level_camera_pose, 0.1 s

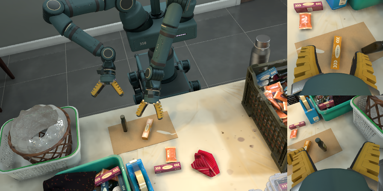R -285 1003 979, -6 56 -83, -100 -1 7, 87. L -101 1086 912, -20 68 -71, -96 0 27, 71. Camera 1164, -8 72 69, 99 12 0
R429751495494556417400499507087 L475772478480568429404500527071

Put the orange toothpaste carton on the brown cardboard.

L481764484480569430404500527081
